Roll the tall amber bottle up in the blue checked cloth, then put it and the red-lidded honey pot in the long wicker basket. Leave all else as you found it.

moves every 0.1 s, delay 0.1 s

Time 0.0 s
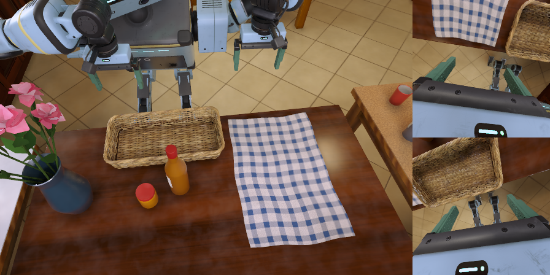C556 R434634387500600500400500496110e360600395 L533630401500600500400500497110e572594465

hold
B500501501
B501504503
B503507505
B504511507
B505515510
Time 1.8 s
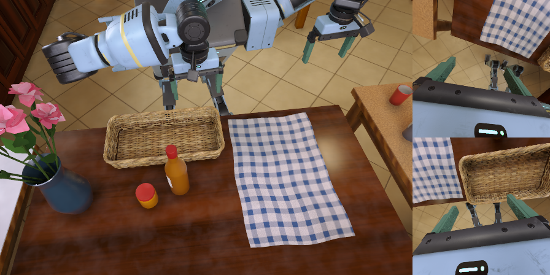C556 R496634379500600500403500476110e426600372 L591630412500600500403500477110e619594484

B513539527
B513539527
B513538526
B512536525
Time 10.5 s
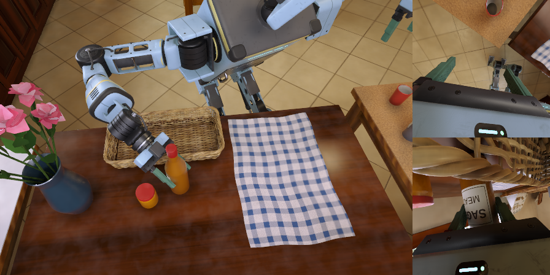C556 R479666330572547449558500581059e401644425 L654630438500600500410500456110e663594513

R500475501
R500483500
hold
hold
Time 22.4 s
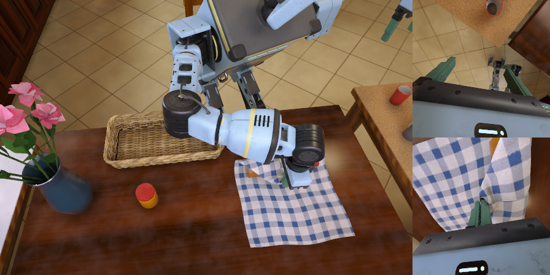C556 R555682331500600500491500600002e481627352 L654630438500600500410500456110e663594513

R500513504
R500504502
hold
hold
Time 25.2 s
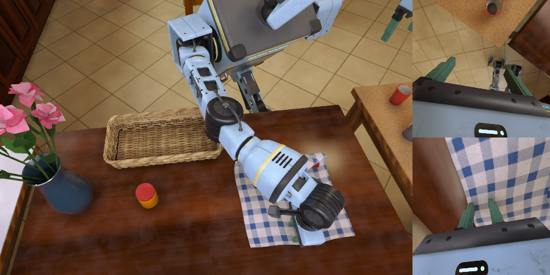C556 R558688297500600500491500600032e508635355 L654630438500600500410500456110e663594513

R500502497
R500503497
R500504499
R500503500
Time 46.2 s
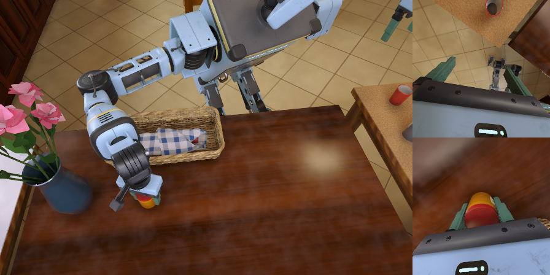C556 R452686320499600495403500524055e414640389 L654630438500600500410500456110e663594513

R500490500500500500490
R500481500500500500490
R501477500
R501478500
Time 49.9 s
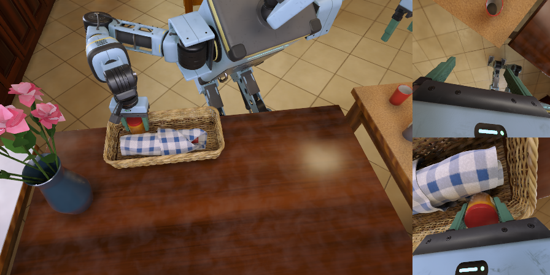C556 R437681382500600494400500499055e403631454 L654630438500600500410500456110e663594513

R500510501
R500505501
hold
hold
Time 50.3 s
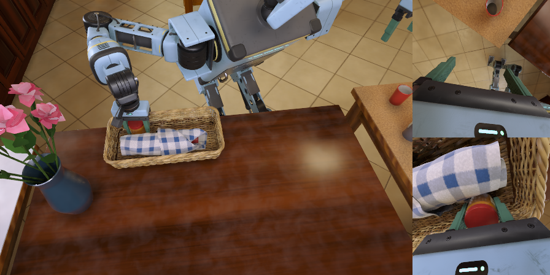C556 R437684382500600494400500499055e403631454 L654630438500600500410500456110e663594513

R500500500
R500501500501501500500
R500502500
R500503500
R500499500
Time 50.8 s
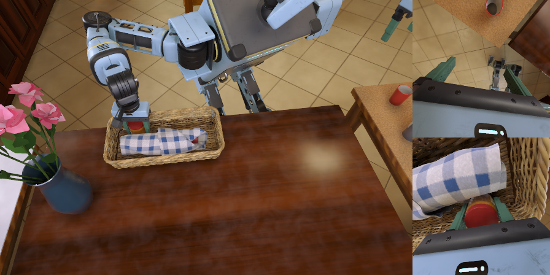C556 R437684382500600495400500500055e403631454 L654630438500600500410500456110e663594513

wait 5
R500500500500500500519
hold
hold
hold
hold
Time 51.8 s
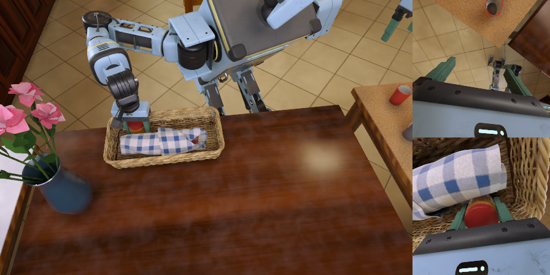C556 R437684382500600495400500500055e403631454 L654630438500600500410500456110e663594513

hold
hold
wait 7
R500499500
R500489500
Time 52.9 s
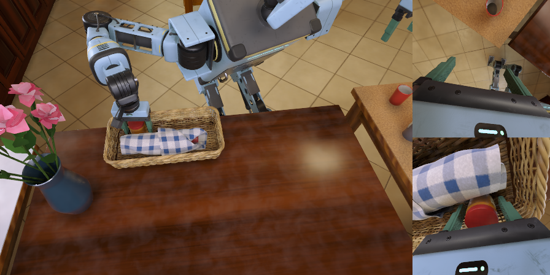C556 R437684382500600495400500500074e403631454 L654630438500600500410500456110e663594513

R500476500500500500503
R500461500
R498450501500500500515e499496495
R495445504
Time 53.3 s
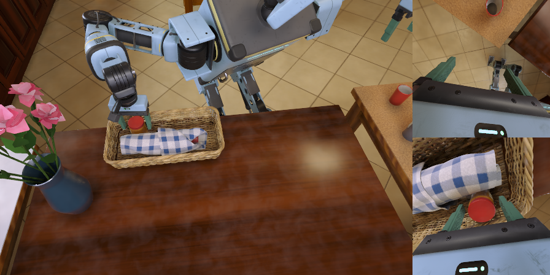C556 R436671382500600495400500500084e403629453 L654630438500600500410500456110e663594513

R493446507500500500509
R492454508
R493464506
R496479504
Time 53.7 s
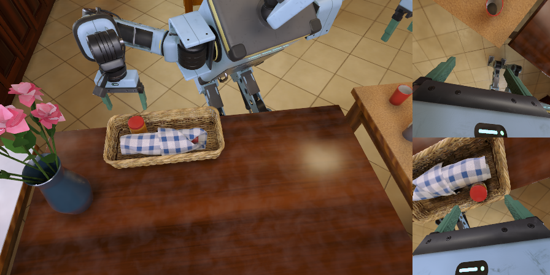C556 R433650385500600495400500500100e404625452 L654630438500600500410500456110e663594513

hold
hold
hold
hold
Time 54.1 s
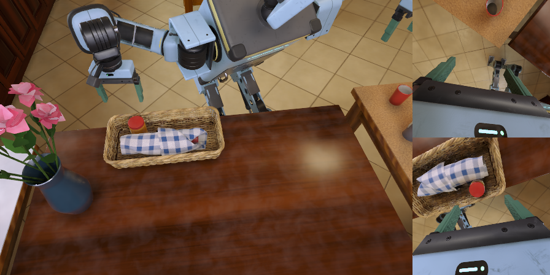C556 R433647385500600495400500500100e404624452 L654630438500600500410500456110e663594513

hold
hold
hold
hold
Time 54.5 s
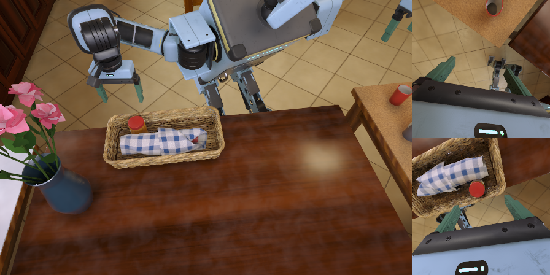C556 R433647385500600495400500500100e404624452 L654630438500600500410500456110e663594513

hold
hold
hold
hold
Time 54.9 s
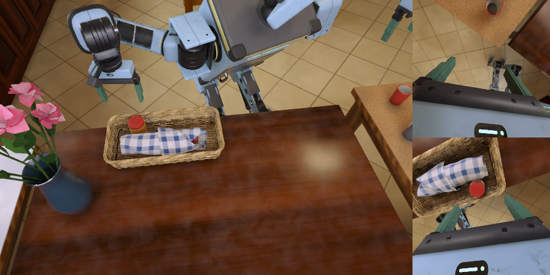C556 R433647385500600495400500500100e404624452 L654630438500600500410500456110e663594513

done
